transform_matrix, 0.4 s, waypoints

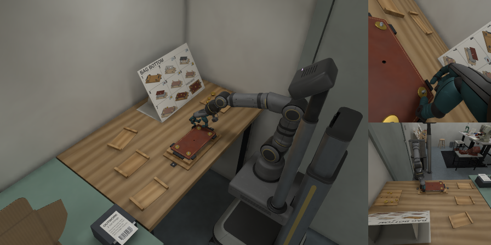R 427 98 51, 0 0 -100, 96 26 0, 20, tips 14 17 91, 14 62 91, 6 37 62. Base. Camera -179 1008 1006, 46 -60 -65, -79 -62 1
matrix: -0.265 0.964 -0.002 0.427 0.964 0.265 -0.001 0.098 0.000 -0.002 -1.000 0.051; gripper: 0.020; thumb: 0.014 0.017 0.091; index: 0.014 0.062 0.091; middle: 0.006 0.037 0.062
base: 0.000 0.000 0.000

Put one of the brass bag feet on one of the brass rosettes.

matrix: -0.257 0.966 -0.001 0.427 0.966 0.257 -0.001 0.099 -0.001 -0.001 -1.000 0.073
